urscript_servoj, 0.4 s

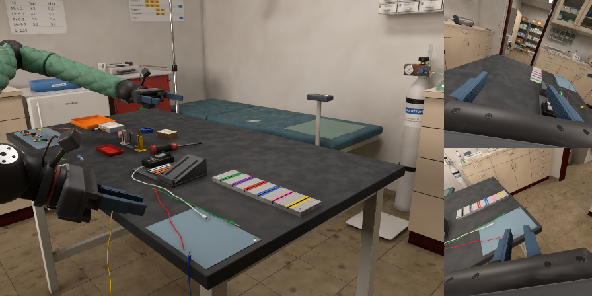R joints 85 56 -80 133 -142 55 62, 724 -104 121, 79 45 -42, 49 -87 -1, 22. L joints 50 118 -64 123 44 23 -125, 574 622 173, 89 -44 -7, -44 -90 5, 110. Torso joints 447. Camera 958 -648 391, -15 94 -29, 99 15 -3
servoj([1.4867, 0.9822, -1.3969, 2.3129, -2.4778, 0.9560, 1.0908]) # right
rq_move(204) # right
servoj([0.8795, 2.0677, -1.1142, 2.1427, 0.7659, 0.4077, -2.1759]) # left
rq_move(0) # left
set_torso([0.447])

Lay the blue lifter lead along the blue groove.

servoj([1.3573, 1.0437, -1.4257, 2.2355, -2.6131, 0.6372, 1.0140]) # right
servoj([0.8741, 2.0706, -1.1045, 2.1414, 0.7636, 0.4081, -2.1669]) # left
set_torso([0.443])
